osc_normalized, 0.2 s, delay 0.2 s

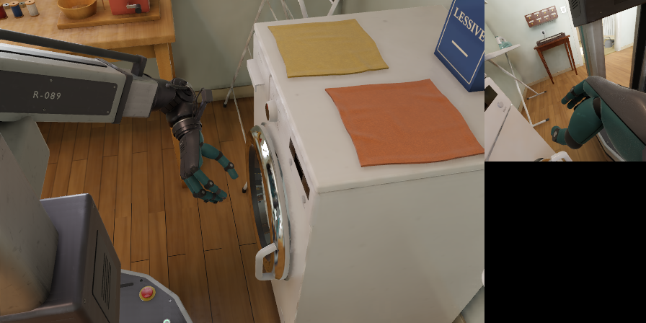R 151 -420 739, -45 -69 -57, -84 55 0, 46, tips 15 17 122, 21 78 123, 4 78 123, -12 79 120, -28 80 107. Camera -432 -366 1414, 69 -11 -72, -17 -99 -2

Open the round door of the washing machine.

[0.000, -0.001, -0.098, 0.000, 0.000, 0.000, 0.01, 0.000, 0.000, 0.000, 0.000, 0.000, 0.000, 0.000, 0.000, 0.000, 0.000, 0.000, 0.000, 0.000, 0.000, 0.000]
